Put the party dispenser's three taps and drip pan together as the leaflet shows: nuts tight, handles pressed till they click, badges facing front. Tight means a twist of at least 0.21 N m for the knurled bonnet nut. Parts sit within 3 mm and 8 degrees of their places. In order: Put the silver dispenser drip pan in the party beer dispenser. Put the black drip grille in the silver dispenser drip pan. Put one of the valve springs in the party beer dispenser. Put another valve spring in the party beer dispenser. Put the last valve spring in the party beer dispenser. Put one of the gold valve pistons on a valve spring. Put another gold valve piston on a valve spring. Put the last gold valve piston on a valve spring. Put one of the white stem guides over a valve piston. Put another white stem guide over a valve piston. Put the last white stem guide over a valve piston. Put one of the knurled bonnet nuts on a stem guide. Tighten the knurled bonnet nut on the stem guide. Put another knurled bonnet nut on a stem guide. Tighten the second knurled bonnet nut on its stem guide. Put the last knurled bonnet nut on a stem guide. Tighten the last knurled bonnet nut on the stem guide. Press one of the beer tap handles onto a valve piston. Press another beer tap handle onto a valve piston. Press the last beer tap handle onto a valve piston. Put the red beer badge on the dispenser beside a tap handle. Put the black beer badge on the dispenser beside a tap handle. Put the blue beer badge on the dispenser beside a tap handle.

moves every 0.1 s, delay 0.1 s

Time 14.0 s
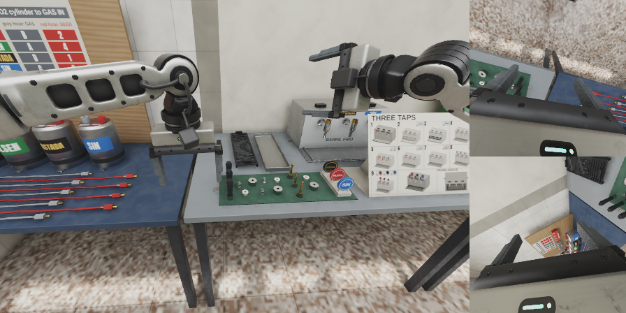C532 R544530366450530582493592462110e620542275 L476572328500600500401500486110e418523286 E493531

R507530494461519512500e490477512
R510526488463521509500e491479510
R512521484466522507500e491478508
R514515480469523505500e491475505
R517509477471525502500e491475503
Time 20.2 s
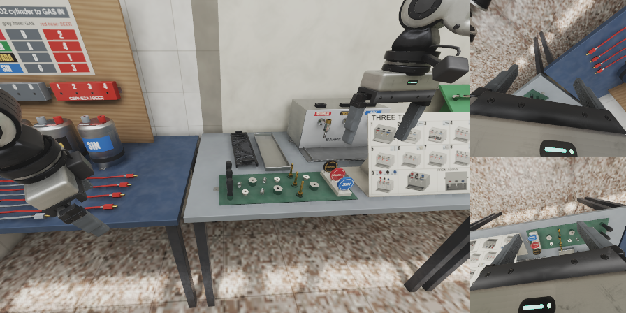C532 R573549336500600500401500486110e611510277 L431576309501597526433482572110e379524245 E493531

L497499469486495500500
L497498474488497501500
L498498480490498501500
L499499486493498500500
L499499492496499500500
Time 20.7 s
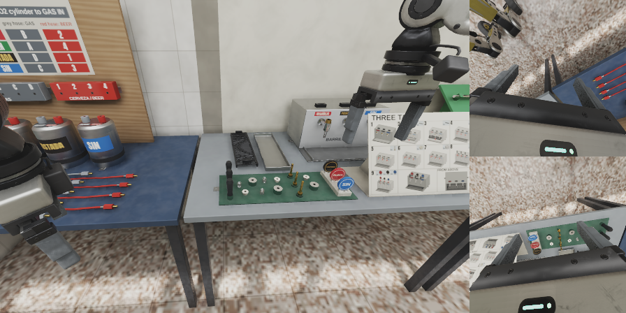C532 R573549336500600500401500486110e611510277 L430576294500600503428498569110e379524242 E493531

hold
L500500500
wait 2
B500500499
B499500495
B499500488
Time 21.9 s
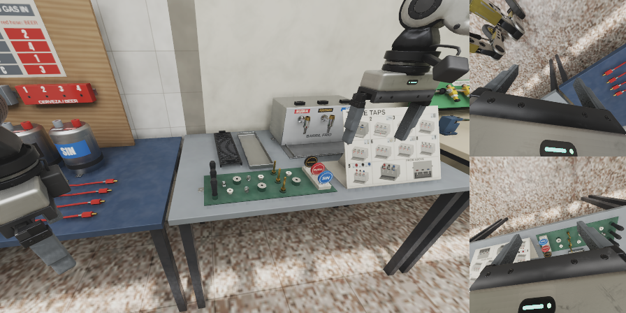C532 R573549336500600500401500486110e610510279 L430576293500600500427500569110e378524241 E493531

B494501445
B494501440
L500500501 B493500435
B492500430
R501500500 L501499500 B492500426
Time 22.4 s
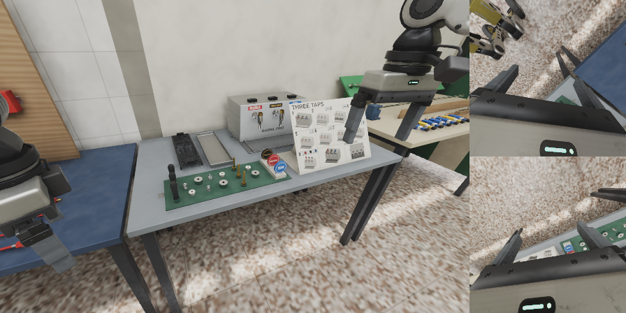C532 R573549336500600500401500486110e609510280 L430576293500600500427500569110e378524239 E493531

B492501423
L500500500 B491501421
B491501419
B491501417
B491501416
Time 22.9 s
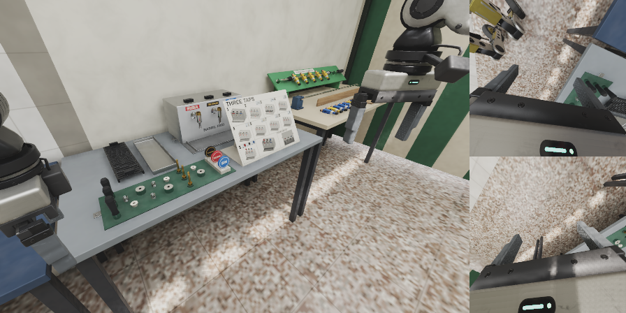C532 R573549336500600500401500486110e609511280 L430575293500600500427500569110e378524239 E493531

B491500417
B491500418
B491501420
B492501422
B492501425
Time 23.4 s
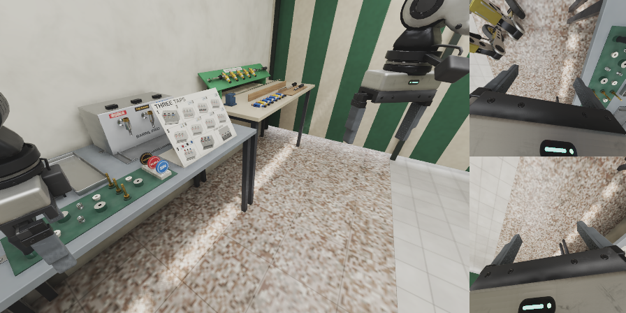C532 R573549336500600500401500486110e609511280 L430575293500600500427500569110e378524239 E493531

B492500429
B493500433
B494500438
B494501443
B494501449
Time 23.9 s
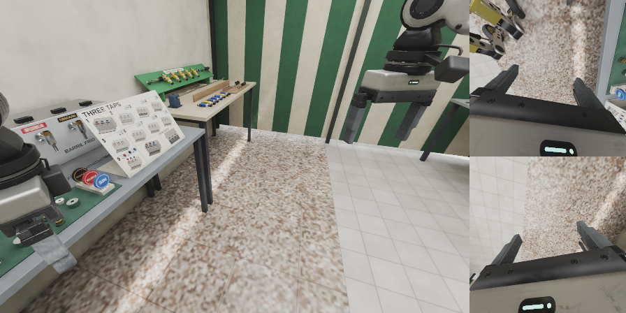C532 R573549336500600500401500486110e609511279 L430575293500600500427500569110e378524240 E493531

B495500456
B496500463
L500500500 B497500470
R499500500 L499500499 B497500477
B498500484
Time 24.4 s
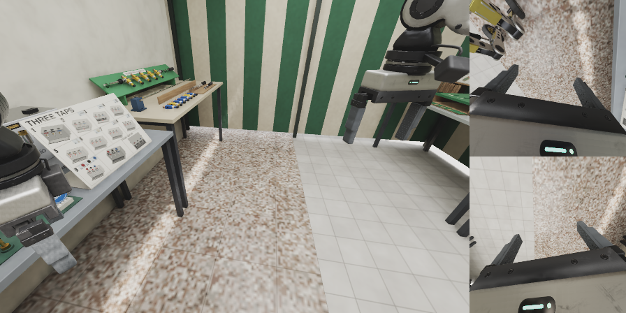C532 R573549336500600500401500486110e610511278 L430575293500600500427500569110e378524242 E493531

R499500501 B499500492
B502500500
B508500508
B515500516
B522500523
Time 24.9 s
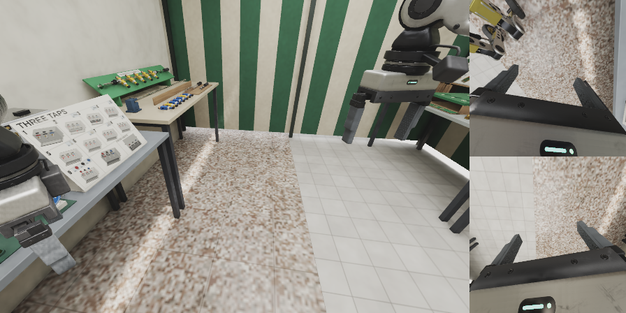C532 R573549336500600500401500486110e611510276 L430575293500600500427499569110e379524243 E493531

R499501501 L499501500 B529501531
B535501538
R498500501 B542502545
B548502550
B553503556
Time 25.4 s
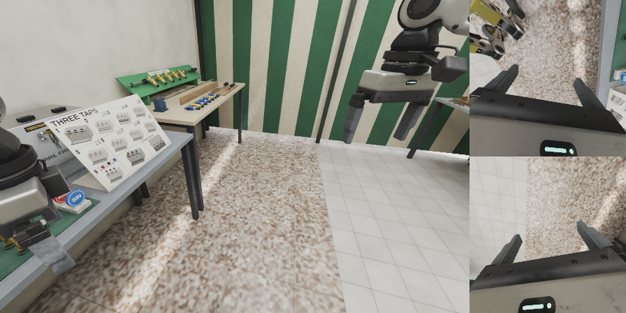C532 R572549336500600500401500486110e612510272 L430575293500600501427499569110e379524242 E493531

L499500500 B557503561
B561504566
B565504570
R499500501 B568505573
B570505575
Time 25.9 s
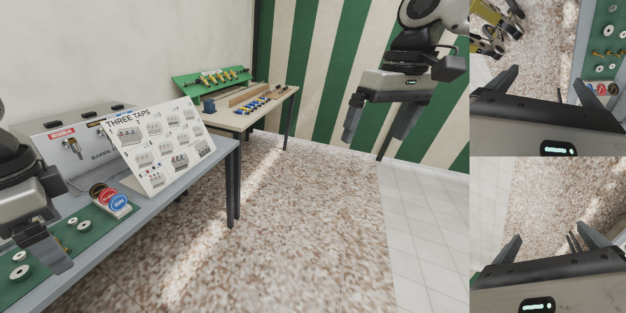C532 R572549336500600500401500486110e612510270 L429575293500600500427500569110e379525242 E493531

B571505576
B571505577
B571505577
B570505576
B569505574
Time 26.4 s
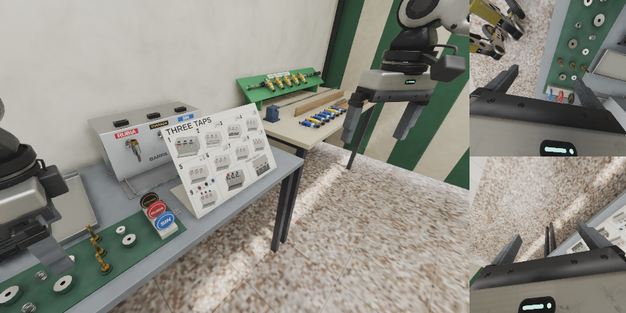C532 R572549336500600500401500486110e612510270 L429575293500600500427500569110e379525241 E493531

B567505572
B564504568
B559503564
B555503559
B550503554
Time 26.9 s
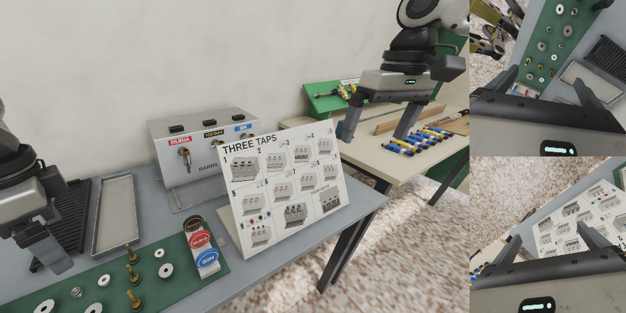C532 R572549336500600500401500486110e612510272 L429575293500600500427500569110e379524241 E493531

R500500499 B545502549
B539501542
B533501535
L501500500 B526501528
B519500520
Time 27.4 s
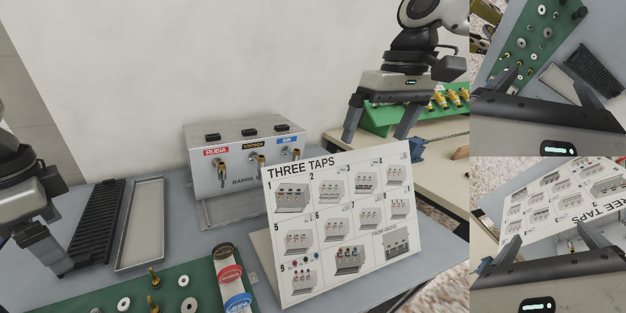C532 R572549336500600500401500486110e611510274 L430575293500600500427500569110e379524241 E493531

R501499499 B511500512
R502500499 L501499500 B504500505
hold
hold
hold
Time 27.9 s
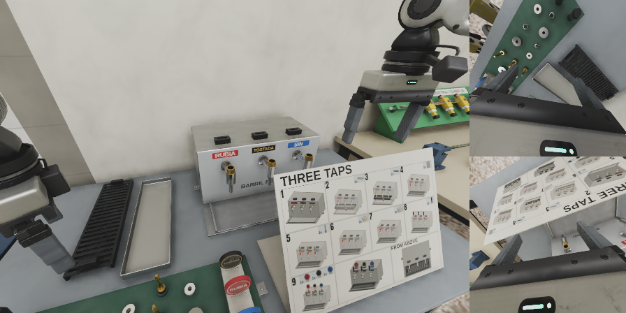C532 R573549336500600500401500486110e610510277 L430575293500600500427500569110e378524242 E493531

R500500500
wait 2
E508508
E528529
E550553
E560563
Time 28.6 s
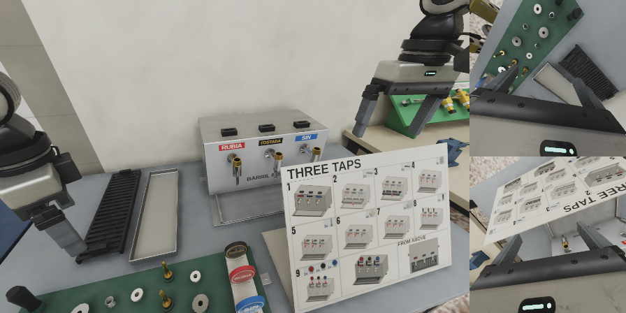C535 R579548331500600500400500492110e614509270 L434574297500600500432500573110e380523250 E497535

E548551
hold
hold
hold
hold
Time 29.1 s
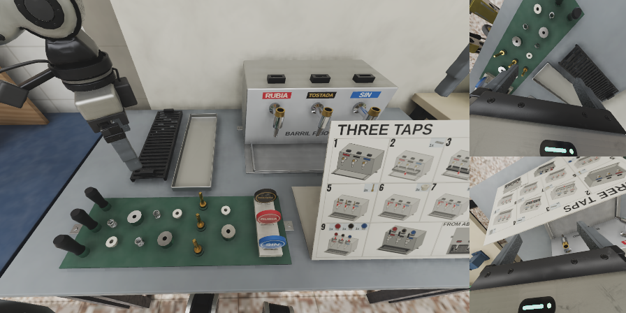C547 R599542315500600500401500512110e620504248 L450569310500600500448500585110e387518275 E508547

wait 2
R492500509500498500500 L505503505501496500495
R482500519500497500495 L510507512502492499486
R473500530500495500500 L514511519502488498500
R467500536500494500496 L517512522503485498490
R465501538500493500500 L520513524504483498500
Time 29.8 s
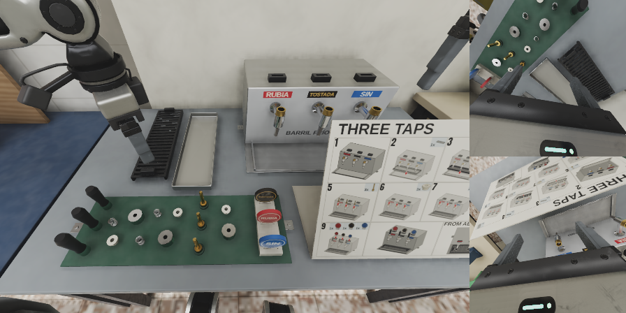C547 R592542322500600500400500508105e615501255 L454571315501600503439499579096e390517279 E508547

R466501537500494500500e467494535 L520514525504482498490
R473500530501495500500 L520514525504482497500
R481500521501496500500 L520514525504483497491
R490500511 L520513525505483498500e519499516
L520513525505483498490e522498516
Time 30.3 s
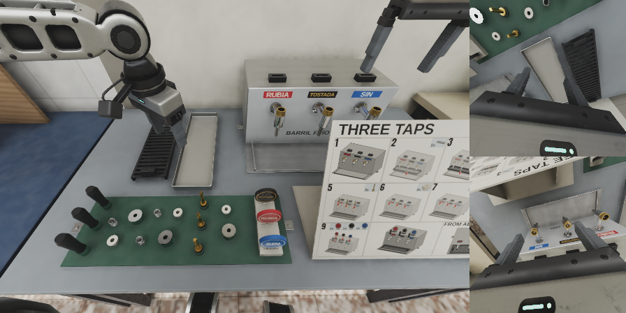C547 R576543339500600500400500497101e600499272 L464579329503599510416497555067e400517289 E508547

L520513525504483497500
L520513525504482497490
L519514525504482498500
L519514525504483498491
L519513524504483498500
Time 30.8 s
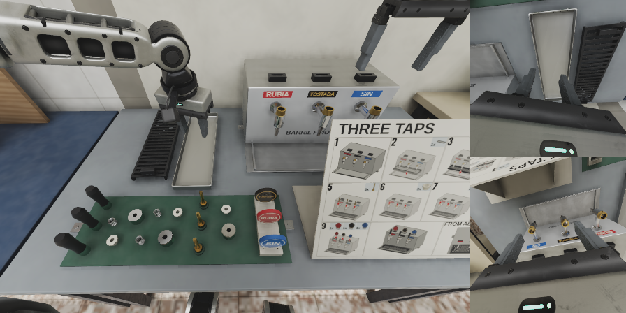C547 R575542340500600500400500497101e599499273 L475586343502598518403497524047e412518298 E508547

L518512523504484498496
L514510518504488498500
L510507513503491498500
L505503507
hold
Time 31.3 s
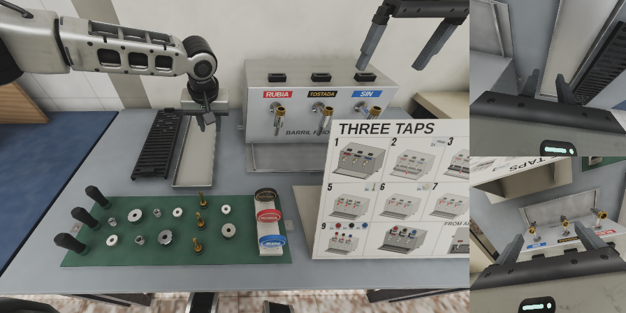C547 R575542340500600500400500497101e599499273 L483592354499597525400500498034e423522304 E508547

hold
hold
hold
L500510501e502501501
L499522503500500500497e505507503
L499531504
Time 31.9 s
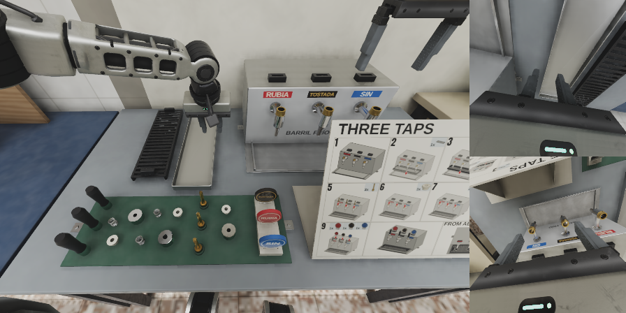C547 R575542340500600500400500497101e599499273 L483596355499597525400500497034e424522305 E508547

L499535504500499500500
L499533503
L499528502
L500524501
L500520500
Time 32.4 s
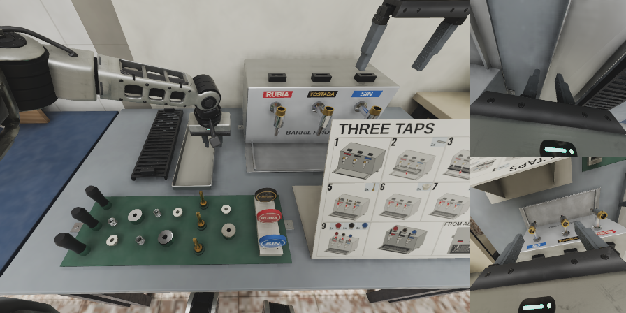C547 R575542340500600500400500497101e599499273 L483612356499597525400500496031e427531307 E508547

L500512500
hold
hold
L500499500500500500469
hold
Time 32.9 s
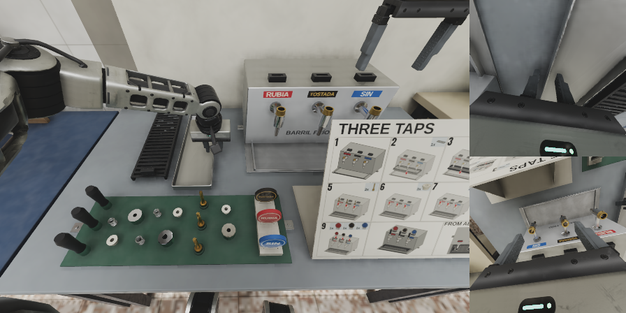C547 R575542340500600500400500497101e599499273 L483617356499597525400500496031e428534307 E508547

hold
hold
L500500500
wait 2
L500489500e500492500
L500478499e498484499
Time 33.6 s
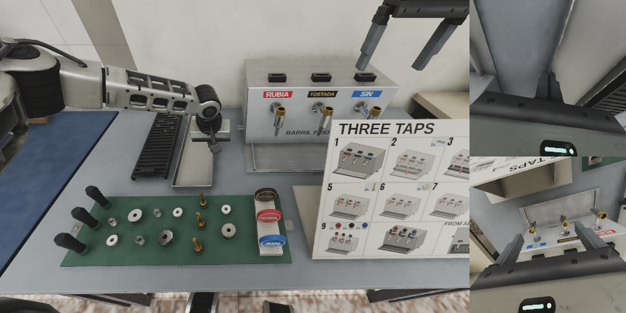C547 R575542340500600500400500497101e599499273 L483616356499597525400500496003e428534307 E508547

L497471498501501500500
L494473494501503501500
L492480493500508501500
L491489491500514501500
L489496488500517500500
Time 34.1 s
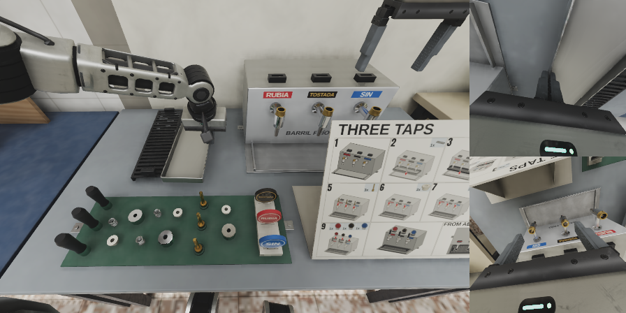C547 R575543340500600500400500497101e599499273 L480604354501597525400500505003e422527305 E508547

L488498486500518500500
L486499486500518501500
L485499485501517501500
L485500485501517501500e479498488
L485500485500518501500e479498487
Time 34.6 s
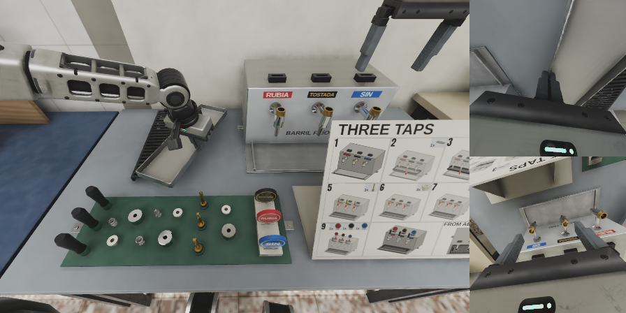C547 R575543340500600500400500497101e599499273 L473604346510597523408500538003e410527299 E508547

L485499484500518500500e481500487
L485499484500517500500e481499486
L486500484501517500500
L486500485501518501500
L487500486501518501500
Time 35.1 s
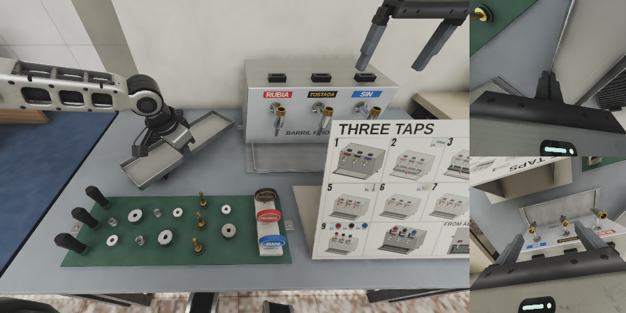C547 R575543340500600500400500497101e599499273 L465604337517597518426500567003e399527291 E508547

L489499487500517501500
L492499488500517500500
L493499489501518500500
L495500490501518500500
L499500490501517501500
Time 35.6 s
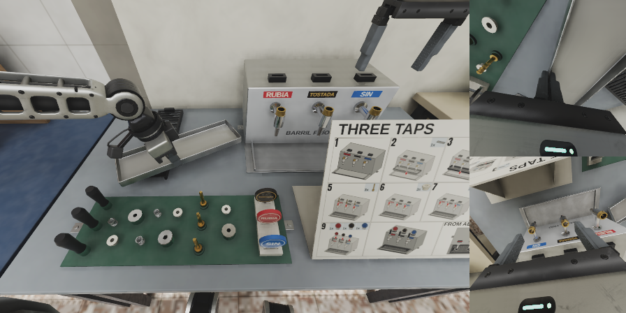C547 R575542340500600500400500497101e599499273 L460604330522597512453500588003e392528285 E508547

L507499490501517501500
L517499490501518500500e508497508
L532499495501518500500e521495520
L544499500501517500500e532496528
L549499502500513499500e537499529
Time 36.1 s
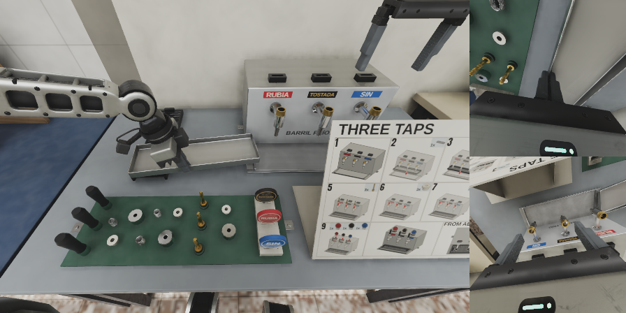C547 R575542340500600500400500497101e599499273 L471605326524597504485499599003e396528289 E508547

L550499502501509499500e538501526
L550499502e542500524
L550499501501501499500e541500520
L550499501e542500517
L550499501e545502515
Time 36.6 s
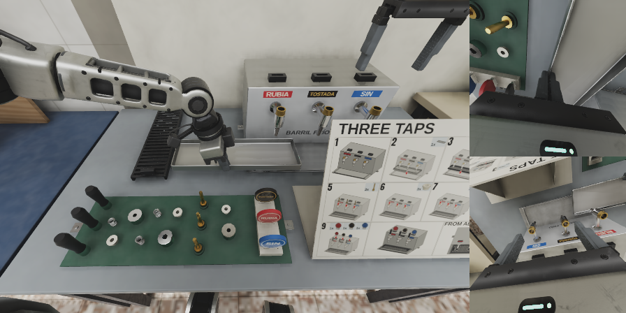C547 R575542340500600500400500497101e599499273 L498605327524597501497500600003e418527303 E508547

L550499501e546503512
L550499500e547504509
L550499500e545504505
L550498501e546505502
L550499501e547507499
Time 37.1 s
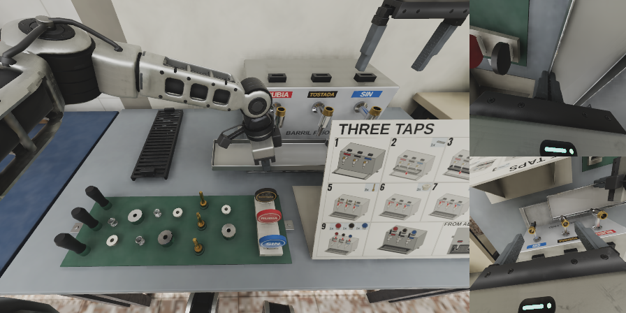C547 R575542340500600500400500497101e599499273 L525605328524597501497500600003e443529309 E508547

L549499502e548508496
L546500502e545510493
L540501505e542510491
L529504512
L518507518
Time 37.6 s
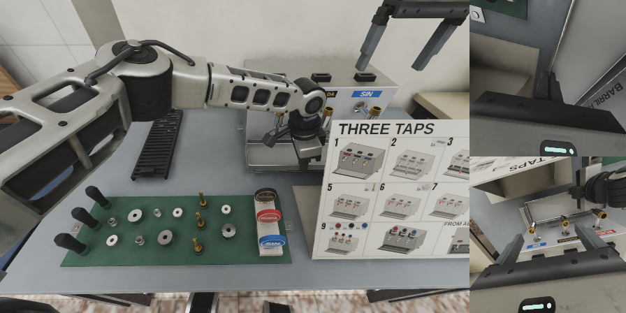C547 R575542340500600500400500497101e599499273 L550606330524597501497500600003e468535307 E508547

L510508521
L506507520
L503504512501500500500
hold
hold
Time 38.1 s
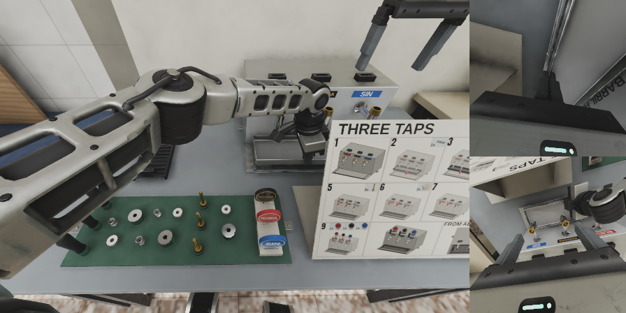C547 R575542340500600500400500497101e599499273 L554609338524597501497500600003e479541302 E508547

hold
hold
hold
L501500502
L503503503
L503507502
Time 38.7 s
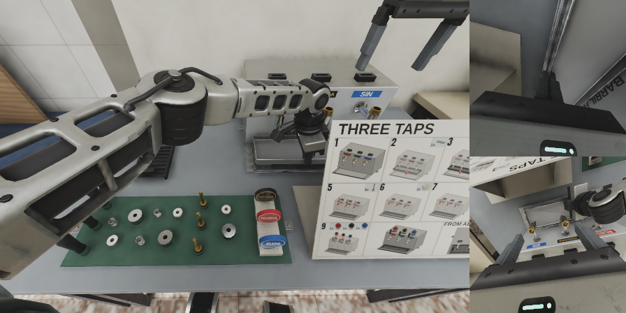C547 R575542340500600500400500497101e599499273 L555610339524597501497500600003e480541302 E508547

L501509501
L500510500
L500510500
L500506500
hold
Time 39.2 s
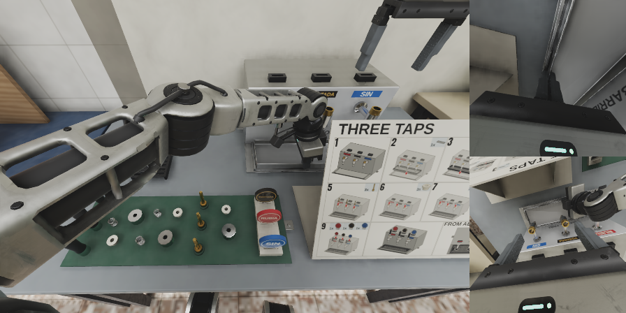C547 R575542340500600500400500497101e599499273 L555615339525597501497500600003e482545301 E508547

hold
hold
L500500500500500500513
hold
hold
hold
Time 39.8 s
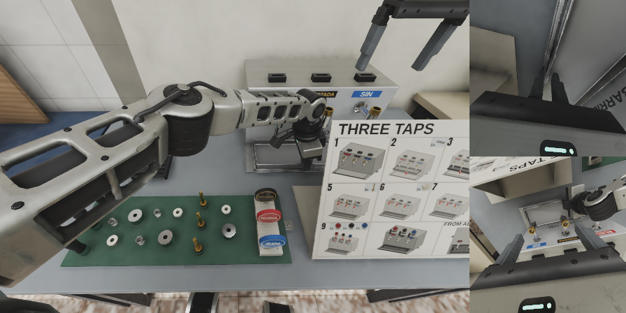C547 R575542340500600500400500497101e599499273 L555615339525597501497499600016e482545301 E508547

L500499500
L500490499
L499480495
L496477484e483478511
L490480474e476475514
L475486478e464479515
